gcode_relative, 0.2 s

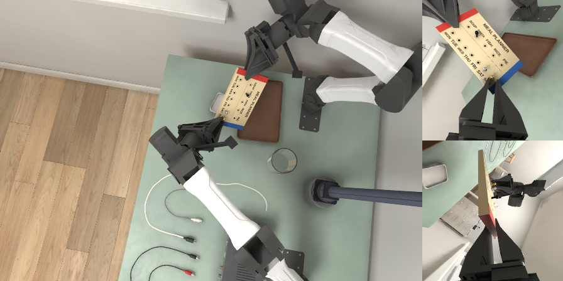R 310 -269 219, 68 68 -28, -36 64 68, 12. L 364 -141 155, -26 -79 -55, -40 61 -69, 15. Camera 349 60 954, 4 -17 -98, -98 -18 -1

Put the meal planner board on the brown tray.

T1 G91 G1 X0.0 Y0.0 Z0.0 A0.0 B0.0 C0.0 S1.6
T2 G91 G1 X-6.3 Y-0.7 Z0.8 A0.2 B0.2 C0.0 S14.8
